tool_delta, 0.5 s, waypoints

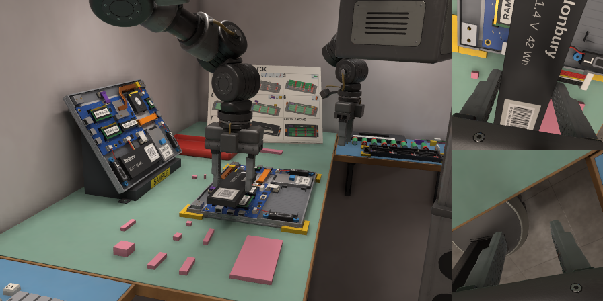R 372 324 1321, 0 100 0, 53 0 85, 50. L 22 312 870, 0 100 0, 96 0 -29, 57. Base. Camera 1222, 1 27 96, 100 -3 0

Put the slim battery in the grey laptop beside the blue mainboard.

R500500500500500500500 L607589513500500500490 B500500500
